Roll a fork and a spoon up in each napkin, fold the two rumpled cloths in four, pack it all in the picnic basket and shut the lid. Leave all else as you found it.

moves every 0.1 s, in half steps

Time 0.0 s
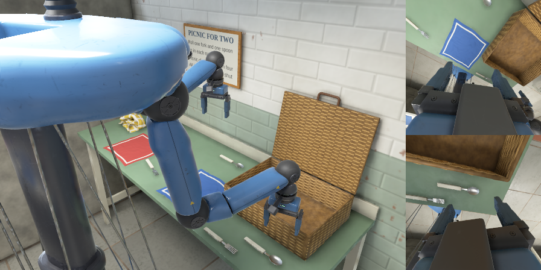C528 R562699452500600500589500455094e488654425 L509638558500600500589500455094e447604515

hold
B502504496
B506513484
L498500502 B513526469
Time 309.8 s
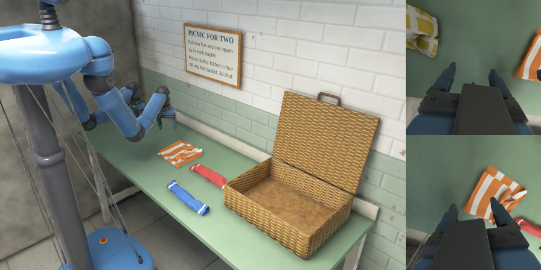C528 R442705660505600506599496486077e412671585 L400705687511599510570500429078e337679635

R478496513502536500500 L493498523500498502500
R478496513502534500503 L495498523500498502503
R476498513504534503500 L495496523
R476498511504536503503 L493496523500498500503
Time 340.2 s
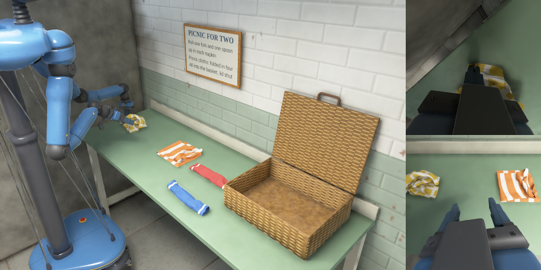C528 R388691656556564552575487435069e332674552 L357736765500600501599500487003e304666706

L496510497498498502505
hold
hold
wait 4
L498500500500502500500
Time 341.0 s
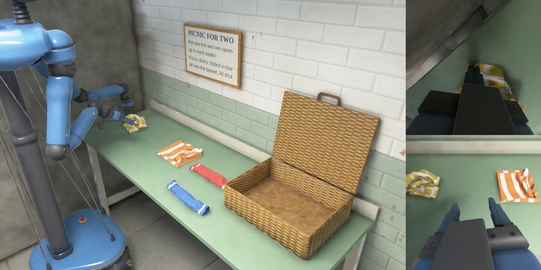C528 R388691656556564552575487435069e332674552 L357736765500600500599500487003e304666706

L498496498
L498486498500502500500
L499472496502504498500
L501462494503506496500
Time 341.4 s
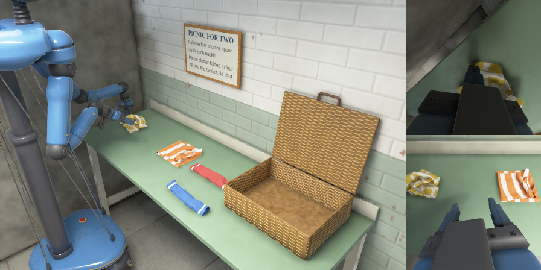C528 R388691657556565552575487435069e332674552 L356732765501600501599499485003e303668704

L501458494503506496500
L503454494505508497500
L507452491507508495500
L512446486509510493500
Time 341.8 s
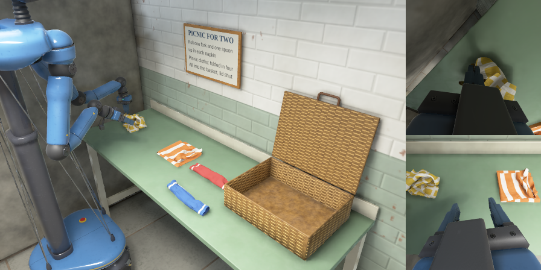C528 R388691657556564552575487435069e332674552 L357722763505600505598496480003e301670701

L517440482514512490500
L519436479516514488500
L524430477518514486500
L524430475518514486500
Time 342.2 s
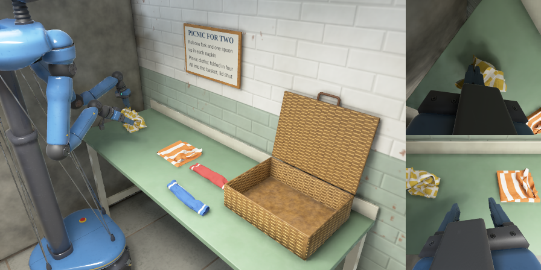C528 R388691657556564552575487435069e332674552 L362708759514598516595491469003e299673695

L526432475518514486500
L526432477518514486500
L526430477518516486500
L524430475518516486500
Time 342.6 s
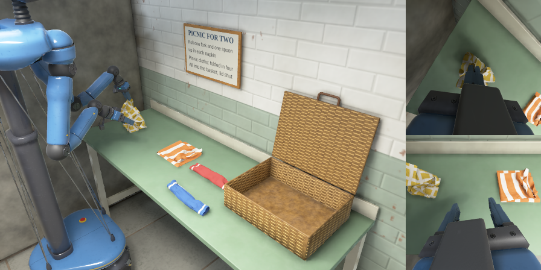C528 R388691657556564552575487435069e332674552 L367694754525593526590487459003e298674691

L526430474520514487500
L526430475520514487500
L526430475518514486500
L526430474518512488500
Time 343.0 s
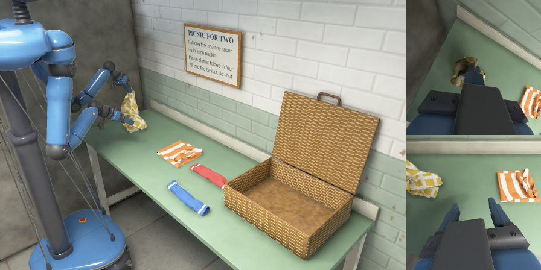C528 R388691657556564552575487435069e332674552 L372678748538585536584486447003e299675688

L526430474520510489500
L526430472520508489500
L526430472518506490500
L528430472518506490500
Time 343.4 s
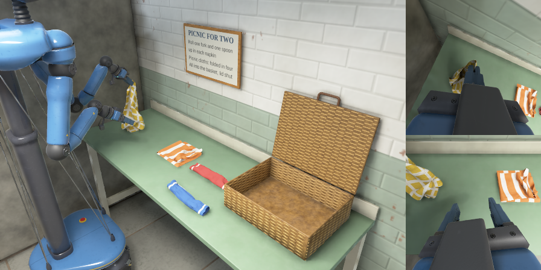C528 R388691657556564552575487435069e332674552 L378663742547576545578487439003e303674686

L528432472520508491500
L526430472520508491500
L526430472520506491500
L526430472520506491500
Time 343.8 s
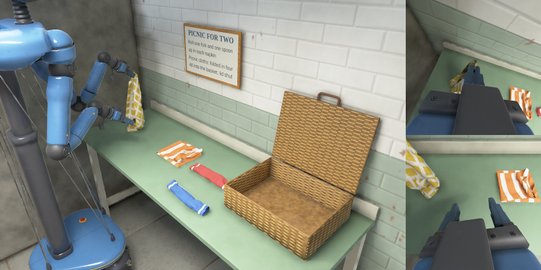C528 R388691657556564552575487435069e332674552 L385645735555563554574492433003e309672684

L526428472520508489500
L527430470518508490500
L526432472518506490500
L524438475518506490500
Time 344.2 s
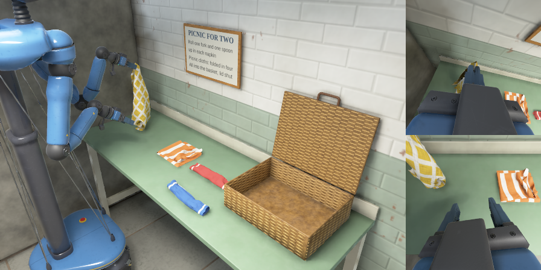C528 R388691657556564552575487435069e332674552 L391629729563551559570496429003e316668682

L520448477515506492500
L513462484511504496500
L507476491507502497500
L505488497
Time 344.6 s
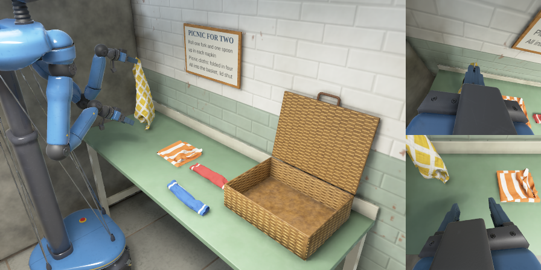C528 R388691657556564552575487435069e332674552 L394621725566543561568500427003e320666680

hold
hold
hold
hold
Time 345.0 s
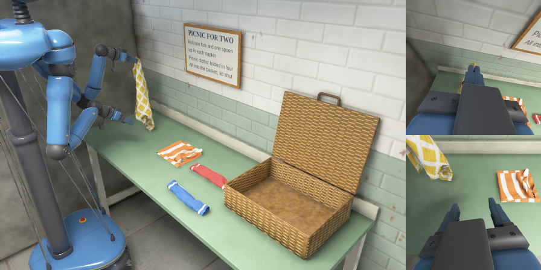C528 R388691657556564552575487435069e332674552 L395620725566543561568500426003e320666680

hold
hold
hold
hold
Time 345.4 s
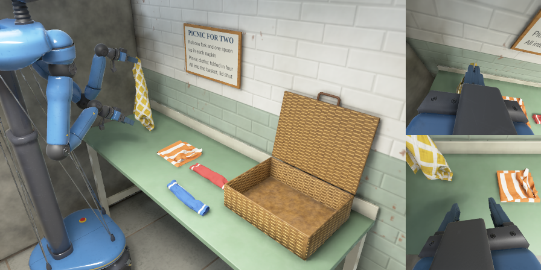C528 R388691657556564552575487435069e332674552 L395620725566543561568500426003e320666680

hold
hold
hold
hold
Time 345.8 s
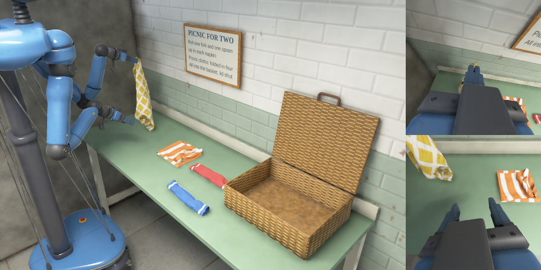C528 R388691657556564552575487435069e332674552 L395620725566543561568500426003e320666680

hold
hold
hold
hold
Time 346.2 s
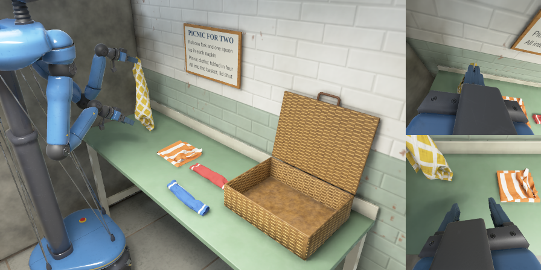C528 R388691657556564552575487435069e332674552 L395620725566543561568500426003e320666680

hold
hold
hold
hold
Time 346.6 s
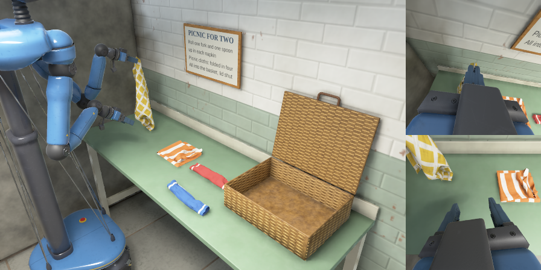C528 R388691657556564552575487435069e332674552 L395620725566543561568500426003e320666680

hold
hold
hold
hold
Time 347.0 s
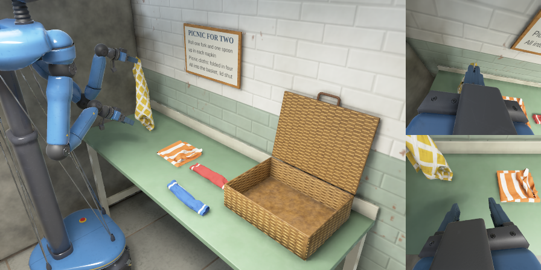C528 R388691657556564552575487435069e332674552 L395620725566543561568500426003e320666680

hold
hold
R500496500 L498496500
R500486500e500486500 L498486500e498488500
R500470500e500468498 L500470500e498470500
